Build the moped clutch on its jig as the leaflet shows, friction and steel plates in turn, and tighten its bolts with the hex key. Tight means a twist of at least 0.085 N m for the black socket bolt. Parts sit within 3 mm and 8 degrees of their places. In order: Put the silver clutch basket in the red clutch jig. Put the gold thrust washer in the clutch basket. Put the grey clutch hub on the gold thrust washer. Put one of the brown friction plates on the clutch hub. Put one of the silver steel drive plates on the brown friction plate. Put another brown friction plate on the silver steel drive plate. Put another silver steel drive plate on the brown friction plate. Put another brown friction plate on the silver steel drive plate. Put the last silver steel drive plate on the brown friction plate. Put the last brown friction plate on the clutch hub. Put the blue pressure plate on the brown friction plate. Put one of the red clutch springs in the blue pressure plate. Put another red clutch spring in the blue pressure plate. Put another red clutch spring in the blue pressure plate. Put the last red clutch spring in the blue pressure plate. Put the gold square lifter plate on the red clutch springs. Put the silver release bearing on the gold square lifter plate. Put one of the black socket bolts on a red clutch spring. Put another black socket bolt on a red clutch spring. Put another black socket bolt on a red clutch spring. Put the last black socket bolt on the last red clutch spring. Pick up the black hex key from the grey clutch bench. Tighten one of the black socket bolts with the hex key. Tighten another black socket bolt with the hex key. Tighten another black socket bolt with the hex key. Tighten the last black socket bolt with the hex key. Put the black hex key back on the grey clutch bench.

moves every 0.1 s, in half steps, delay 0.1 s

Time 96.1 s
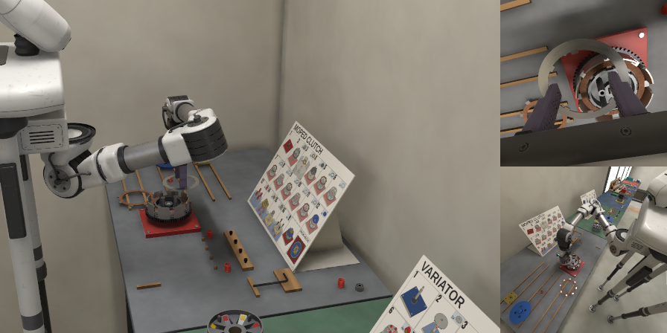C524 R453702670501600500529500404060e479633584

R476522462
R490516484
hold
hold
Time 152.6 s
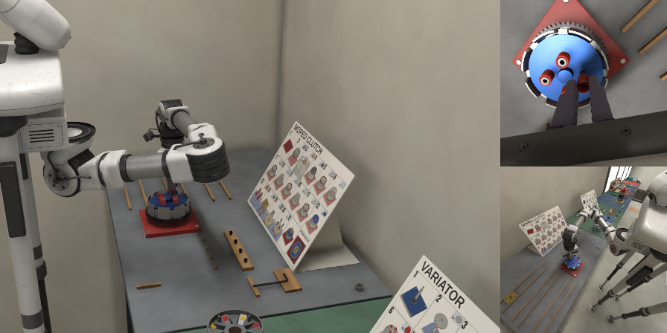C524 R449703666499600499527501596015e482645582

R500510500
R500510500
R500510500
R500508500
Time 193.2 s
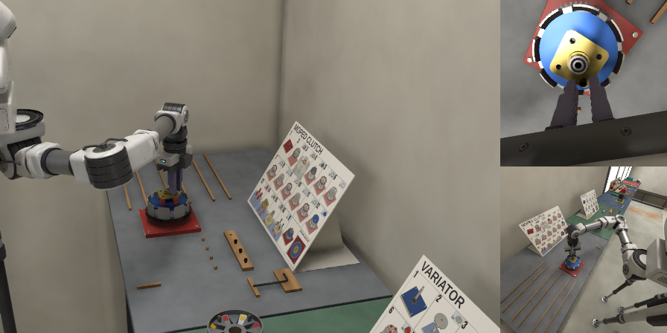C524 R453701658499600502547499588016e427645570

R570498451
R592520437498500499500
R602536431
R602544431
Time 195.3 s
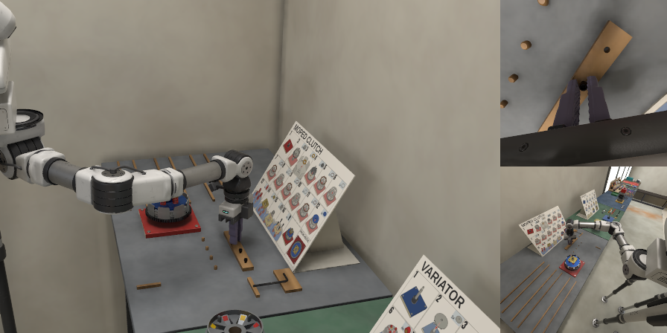C524 R498725629500600500547500588009e429660569

hold
hold
R498480504
R492460507
R468444520
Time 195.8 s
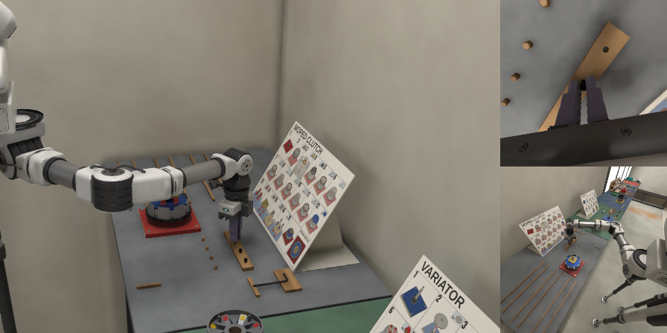C524 R497722629500600500547500588009e429660569

R443436537
R424436548
R413440556500500500500e487474490
R410444559e491472496
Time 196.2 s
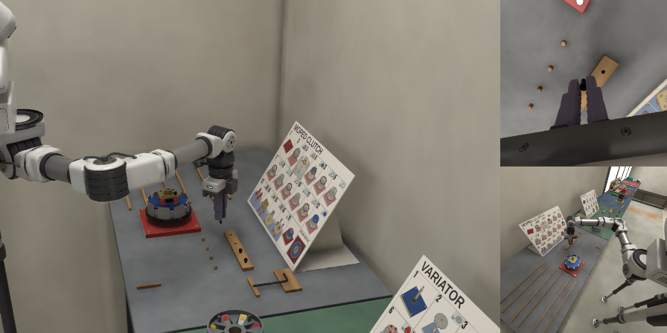C524 R484709637500600500547500588009e427652567

R406450562
R404454563
R403458565
R400464566
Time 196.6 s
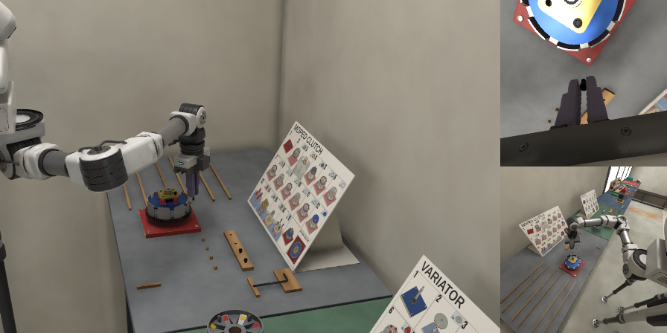C524 R464698650501600500547500588009e425646567

R403474565
R416494555
R436514542
R462528524
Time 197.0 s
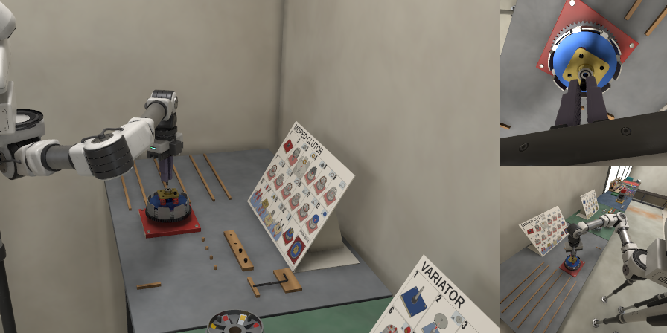C524 R444695662500600499547500588009e427640572

R484532510
R496520503
hold
hold
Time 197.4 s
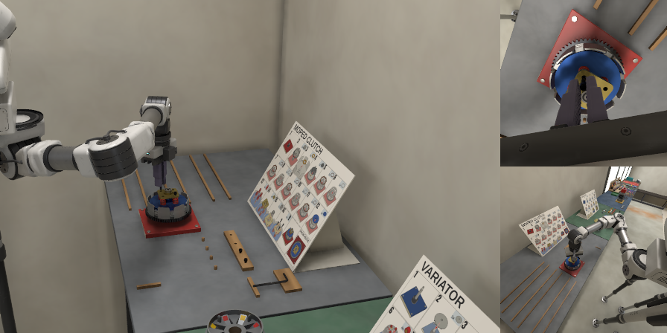C524 R441700664500600500547500588009e429642574

R500502500
R500502500503500499500
R500504500505500498500
R500504500
R500504500
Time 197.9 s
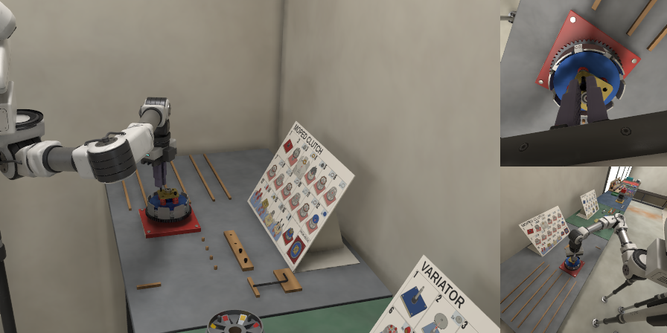C524 R441700664501600502547498588009e429642573

R499504502502500501500
R499504502
R500504500
R500504500
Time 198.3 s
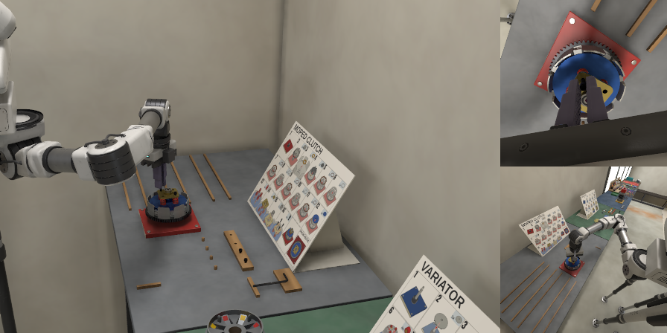C524 R441701664500600503547497588009e429643572

R500504500
R500504500
R500504500
R500504500
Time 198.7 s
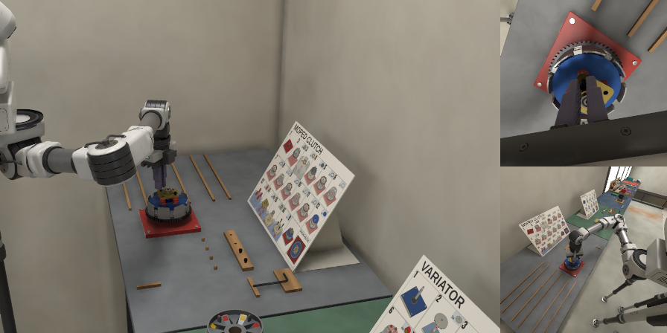C524 R441702664500600503547497588009e429644572

R500504500
R500506500
R500506500
R500504500
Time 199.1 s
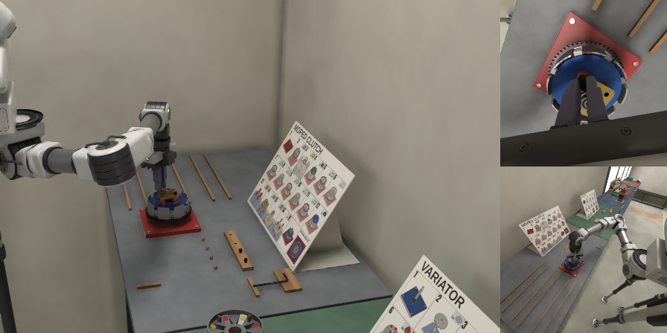C524 R441703664500600503547497588009e429644572

hold
hold
R500500500500500500507
hold
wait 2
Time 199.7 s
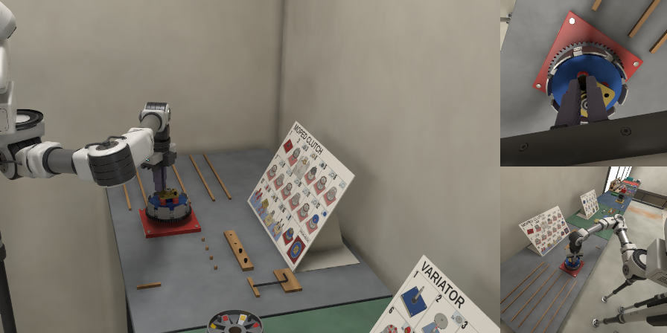C524 R441704664500600503547497588013e429645572

hold
hold
R504484497
R510468494500504500504
R524466483500520500500
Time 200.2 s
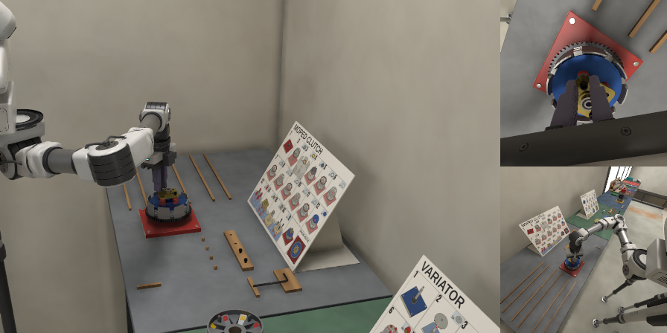C524 R441702664500600503547497588016e429644572

R540476468498538499500
R557490454498562499500
R566502445499582502500
R570512440499592502500
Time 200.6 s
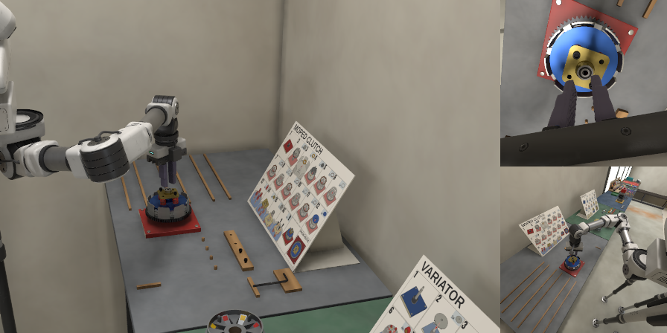C524 R449697658501600502569498572020e425640569

R573518440497594501500
R578522438498594499500
R583526433498592499500
R584532429498582499500
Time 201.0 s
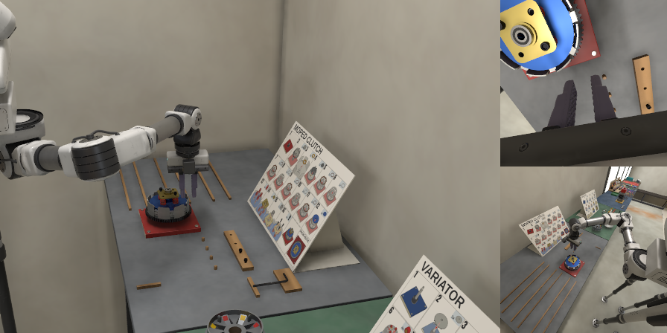C524 R465700645501600501599499511020e421639565

R587536428500570500500
R586542430500550500500
R585546432500530500500
R581548437498514499500
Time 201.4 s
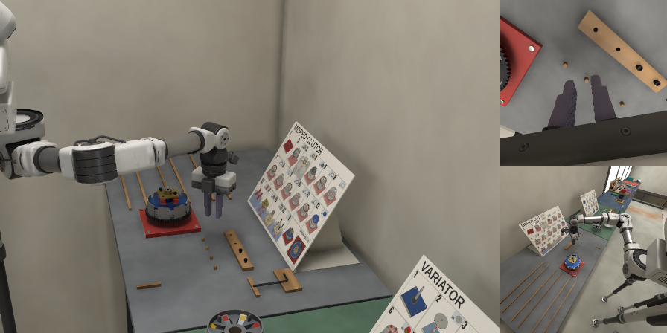C524 R484708630500600500591500459020e422642564

R572550441
R552546460
R531536477
R513518491
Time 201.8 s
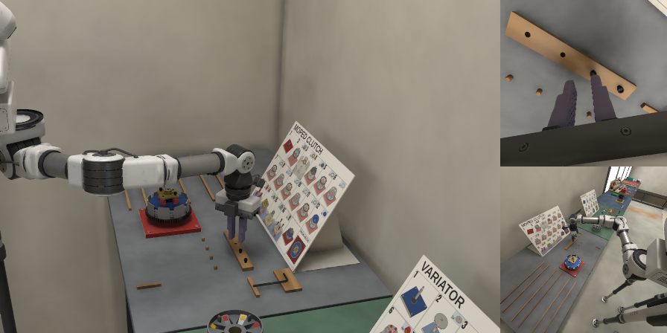C524 R500718618500600500588500453020e426649567

R504506497
hold
hold
R499516502
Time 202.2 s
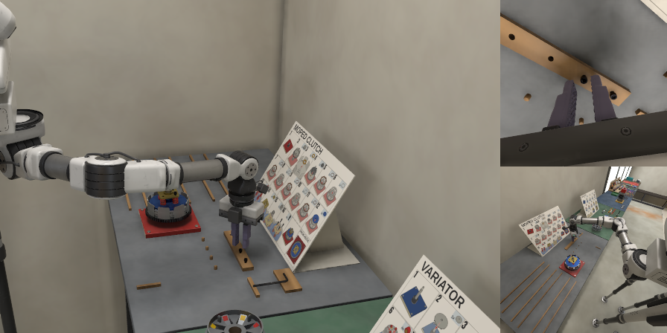C524 R501721617500600500589500453020e426651567

R501528503502500501488
R501522503
R500508500
hold
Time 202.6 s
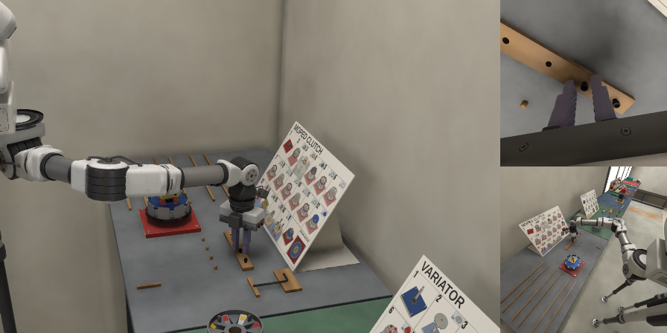C524 R502725617500600500589500453020e427653567

hold
R502500501500500500497
hold
R500500500
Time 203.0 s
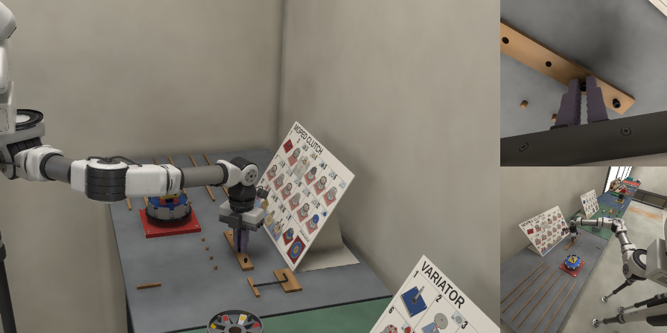C524 R502725617500600500589500453009e427653567

hold
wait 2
R497480501
R490460506
R469446523
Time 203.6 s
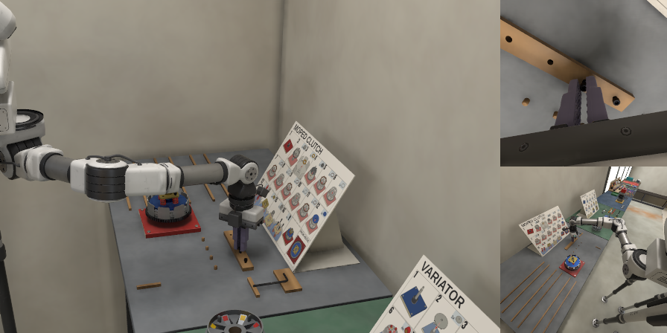C524 R501722617500600500589500453009e426652567

R443442541
R423442554
R412446560500500500500
R407450564
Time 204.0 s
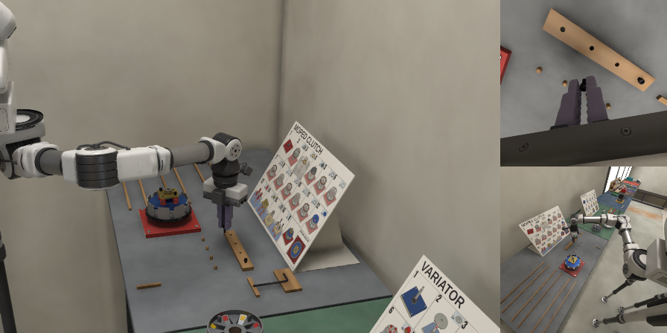C524 R488710626500600500589500454009e423644564

R406454568
R404458567
R404462567e493472506
R403468569e506500505
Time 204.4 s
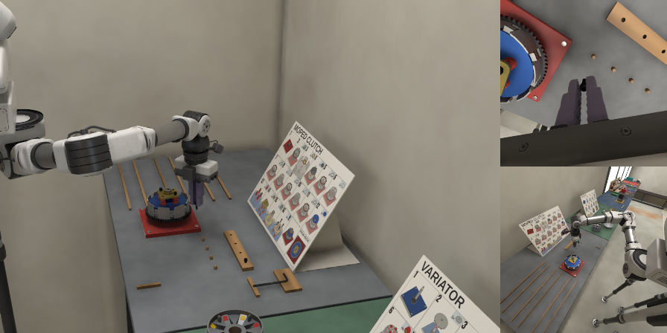C524 R467700640500600500589499454009e418635564

R403474569e513504510
R415486562502502501500e514494518
R430500549e513490519
R459516529
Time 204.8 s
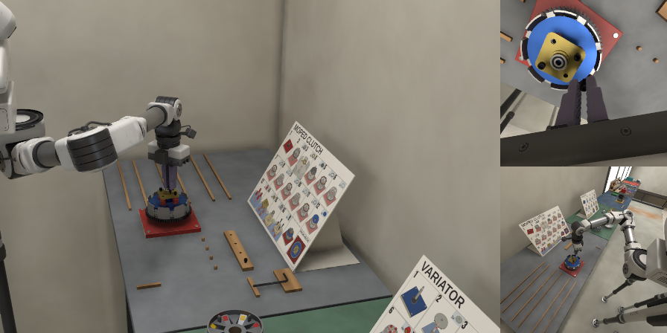C524 R448696653501600500588499453009e420634566

R483526512
R496520505
hold
hold
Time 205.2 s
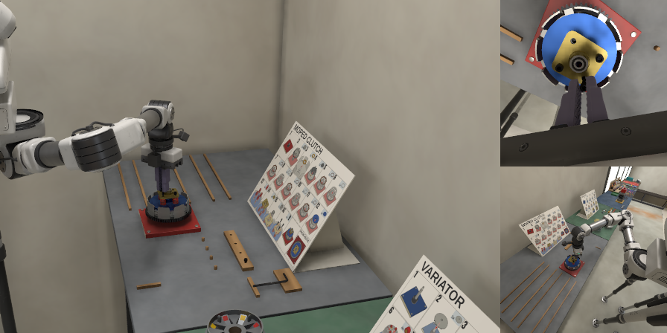C524 R444700656500600500588500453009e422634568

hold
hold
R500502500502500505500
R500504500504500511500
R503504499
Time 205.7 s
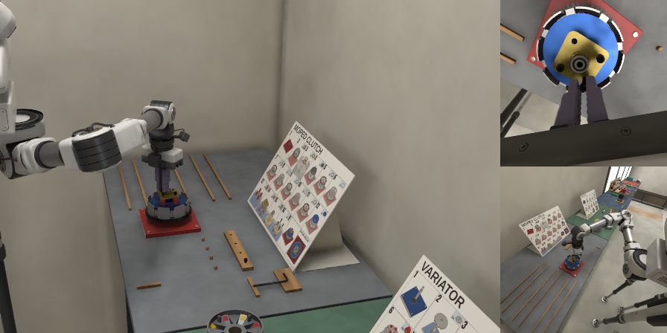C524 R444700656497600501588503453009e422635568

R503502499
R500502500
R498504499
R500504500
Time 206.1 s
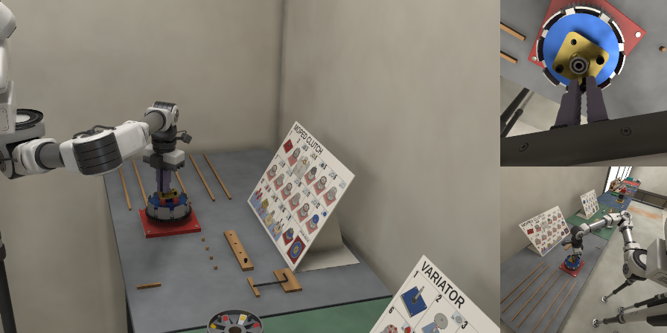C524 R444701656495600502588505453009e422636567

R500504500
R500504500
R500504500
R500504500
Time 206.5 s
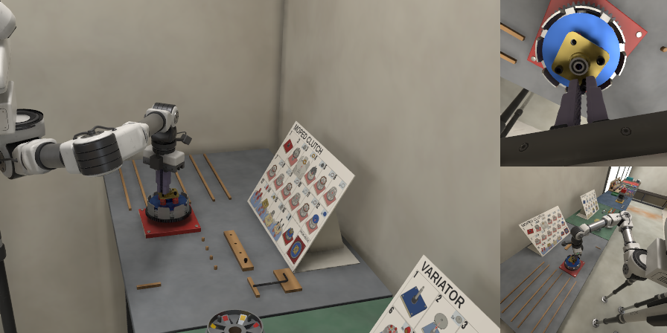C524 R444702656495600502588505453009e422637567

R500504500
R500506500
R500506500
R500506500
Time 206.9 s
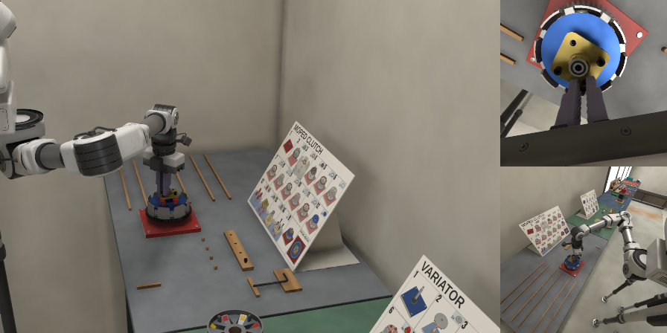C524 R444703656495600502588505453009e423637567

R500504500
hold
hold
R500500500500500500507
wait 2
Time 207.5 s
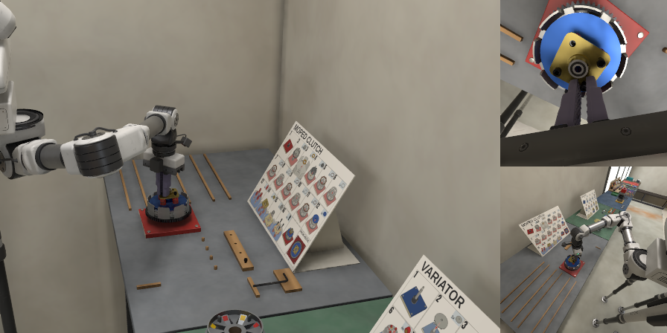C524 R444704656495600502588505453009e423637567

hold
hold
hold
R504484497
R511470490500500500504
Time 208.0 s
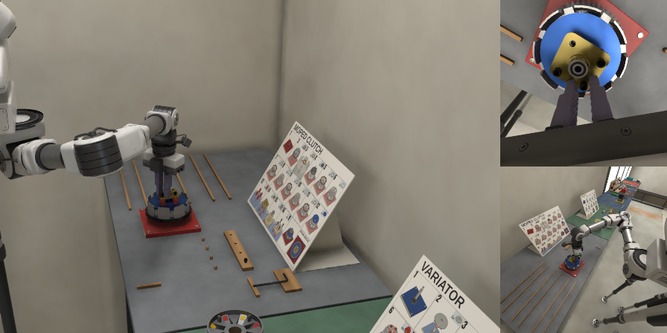C524 R444704656495600502588505453016e423637567

R534474470
R560490449
R581506432499500497500
R591516421498500495500
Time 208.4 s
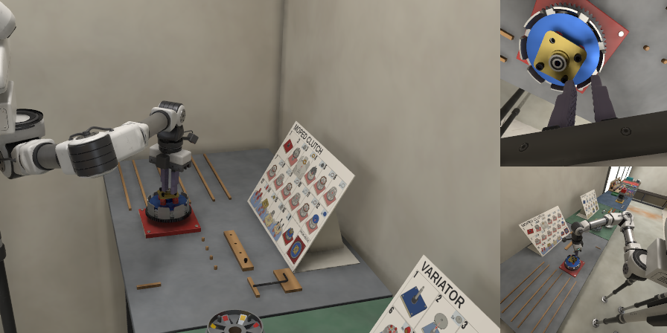C524 R451699650495600502588505453020e420637564

R593522416
R594526419497500496500
R593532420
R593534420497498496500
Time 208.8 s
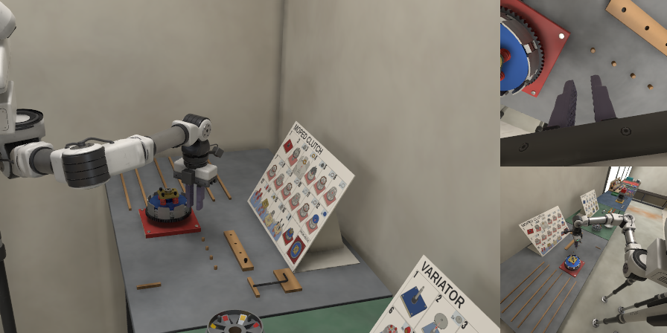C524 R471703633498600501588502453020e417642560

R593536420
R591540421499500497500
R586546426
R580548434
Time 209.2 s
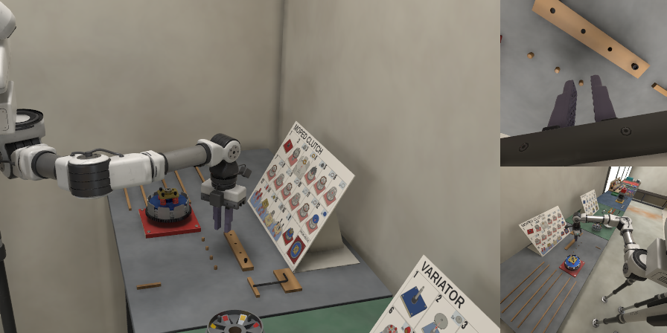C524 R491711616499600500588501453020e420648561

R558544452
R536536471
R517522488
hold
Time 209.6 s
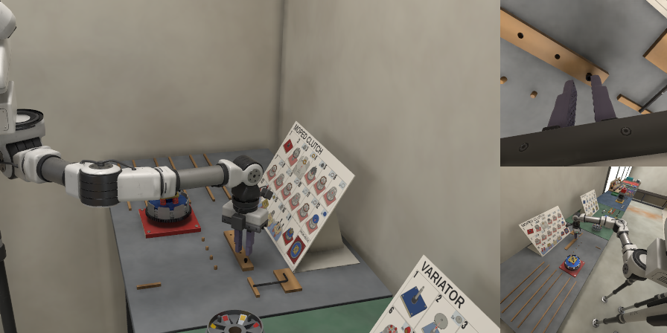C524 R504720605499600500588501453020e424654564

hold
hold
R500500500
hold
R500508500
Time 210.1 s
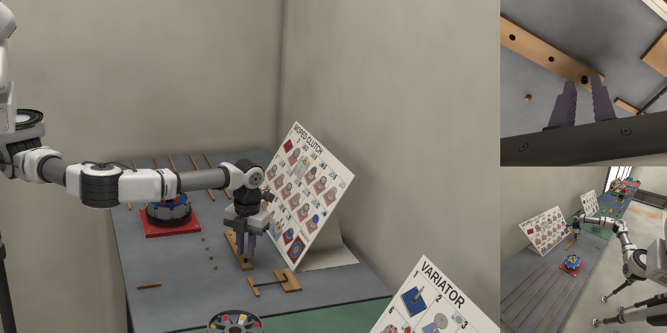C524 R505721605500600500588500453020e424655564

R502522501
R502524501500500500488
R500514500
hold
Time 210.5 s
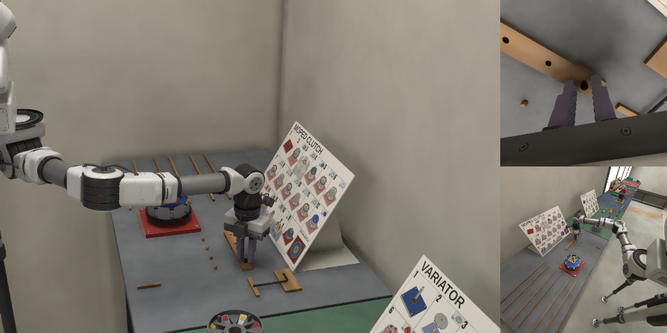C524 R505725605500600500588500453020e425657564

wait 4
R500500500500500500497
hold
hold
R499480502
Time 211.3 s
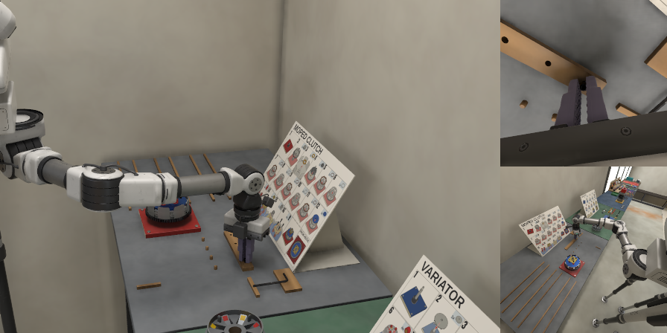C524 R505725605500600500588500453009e425657564

R494458508
R475442530
R455436554
R440438571
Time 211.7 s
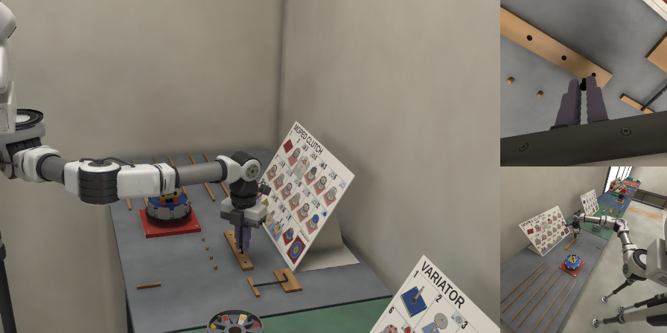C524 R502715609500600500588500453009e424653563

R431446580
R426456586
R425460588
R422464589e504480511
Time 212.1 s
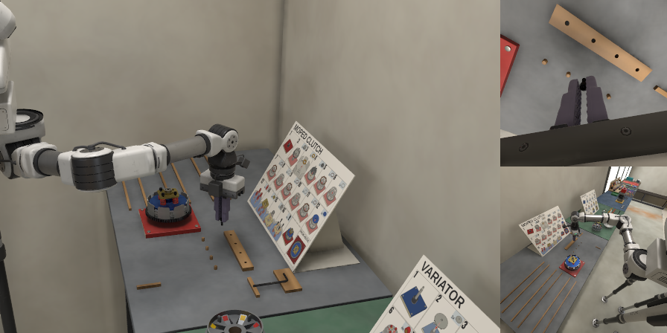C524 R486704626500600500588500453009e421644563

R421468591e508482515
R423472592e513474524
R423474592e517472530
R420478593500500500500
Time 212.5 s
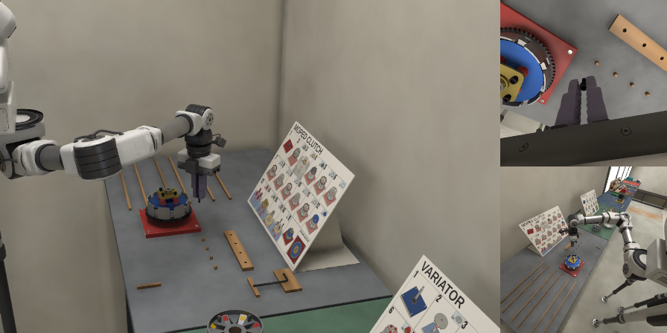C524 R469698646500600500588500453009e422639566

R421486591
R431496580
R445508565
R468520540
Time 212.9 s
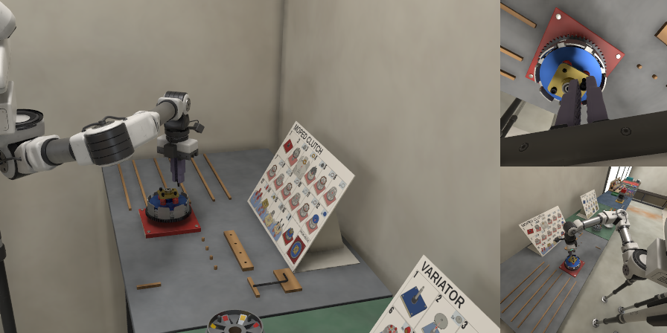C524 R453696663500600499588499453009e427634575

R486528515
R496520503
hold
hold
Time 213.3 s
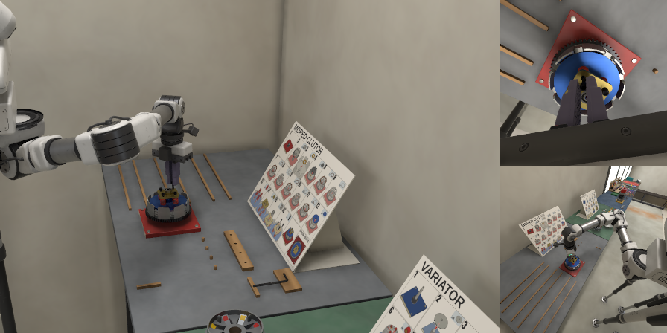C524 R450700667500600500588500453009e430634578

R502500501
R502502501503500504500
R500504500506500507500
hold
R500502500
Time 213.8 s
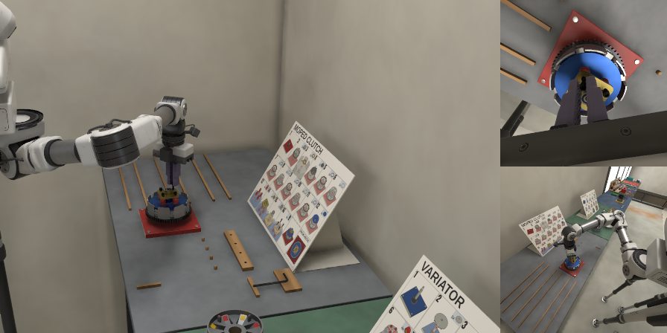C524 R450700667497600502588504453009e430636578

R499502502
R499504502
R500504500
R500504500
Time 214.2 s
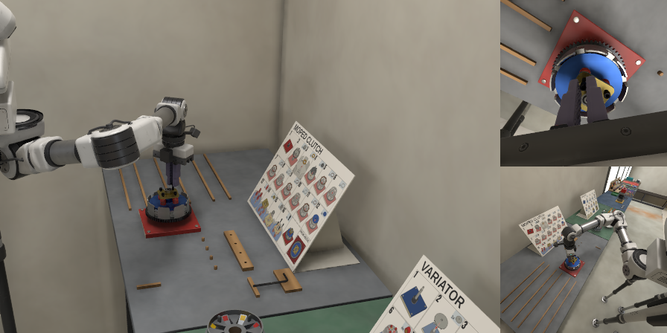C524 R450701667497600502588504453009e430637578

R500504500
R500504500
R500504500
R500504500
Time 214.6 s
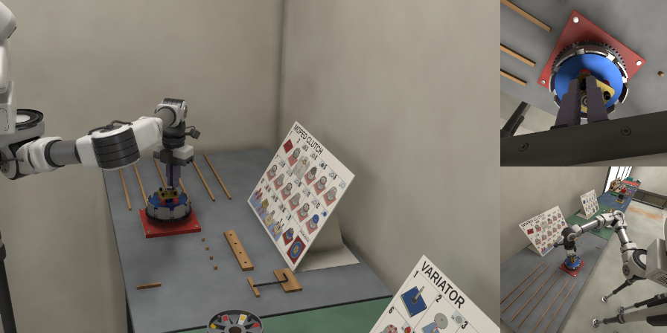C524 R450702667497600502588504453009e430637578

R500506500
R500506500
R500506500
R500504500
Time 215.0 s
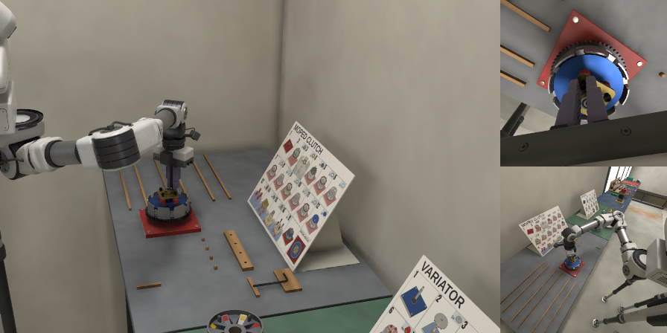C524 R450703667497600502588504453009e430637578

R500502500
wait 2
R500500500502500501507
hold
R500500500500500500500
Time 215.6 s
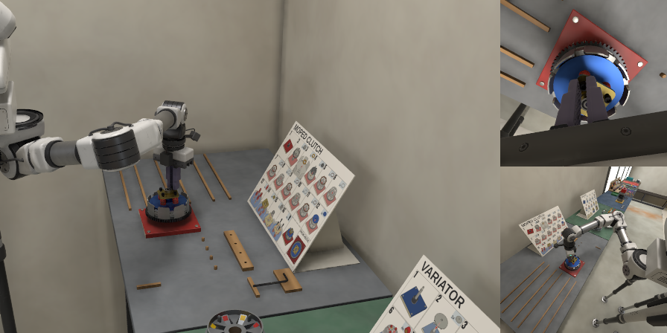C524 R450703667497600502588504453009e430638577

hold
hold
hold
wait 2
R504482495
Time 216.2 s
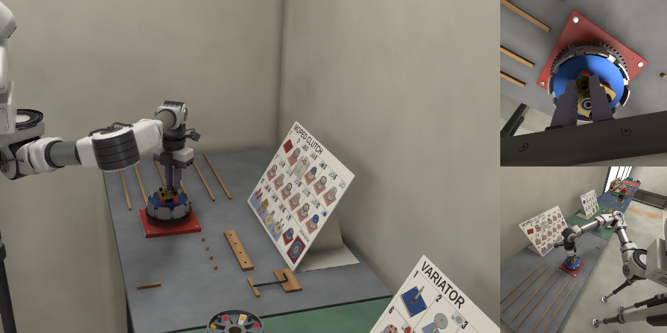C524 R450703667497600502588504453016e430638577

R511466485500502500503
R532468460500512500500
R556480434498524499500
R573496413498534499500
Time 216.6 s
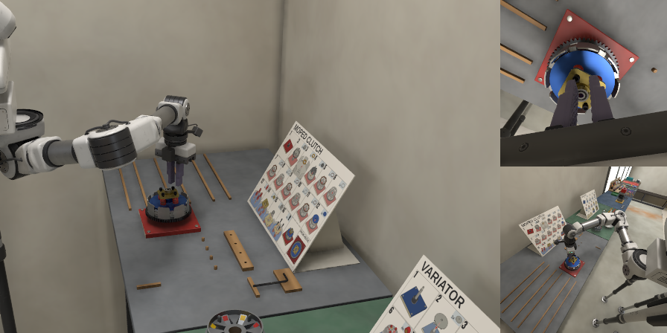C524 R453698663497600503587504450018e428636575

R579508403498542499500
R581516399498544499500
R583520400496544498500
R583524400496542498500
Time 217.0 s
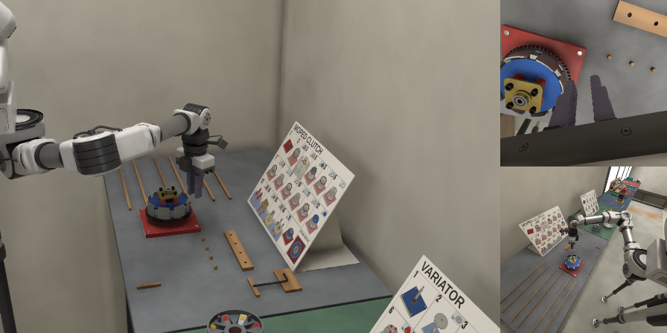C524 R470699643498600502569503427019e421637566

R581528399496538498500
R581530399496534498500
R580532401498532499500
R581532404499526497500
